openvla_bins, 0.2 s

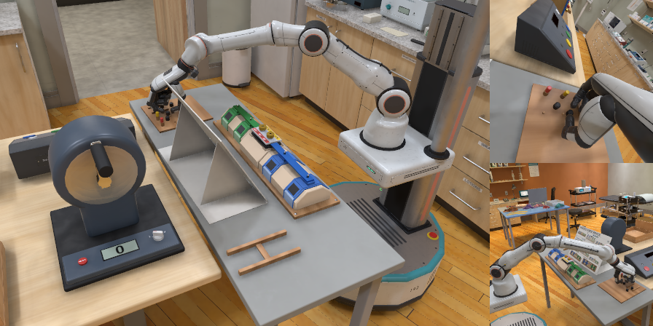R -302 -196 1642, -2 81 58, -100 3 -6, 8, tips 24 45 155, 25 88 157, 9 62 106, -14 57 94, -30 55 85. Base. Camera 825, 2 -81 -59

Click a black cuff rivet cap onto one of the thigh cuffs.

128 128 128 128 128 128 6 128 132 128 128 124 128 128 128 128 128 128 128 128 128 128 128 128 128
